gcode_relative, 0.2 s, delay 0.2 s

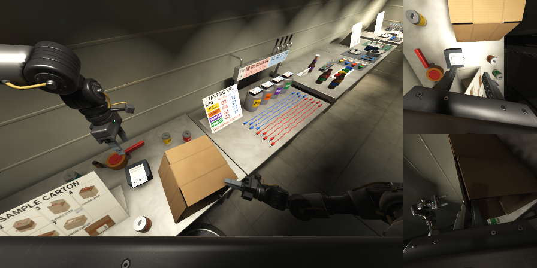R 353 -115 177, 34 94 -10, -12 -6 -99, 10. L 420 297 371, -10 -9 -99, -97 -21 12, 59. Base. Head 0 50. Camera 128 2 785, 64 0 -77, 0 -100 0

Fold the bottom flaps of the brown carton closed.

T1 G91 G1 X0.0 Y0.0 Z0.0 A0.0 B0.0 C0.0 S0.0
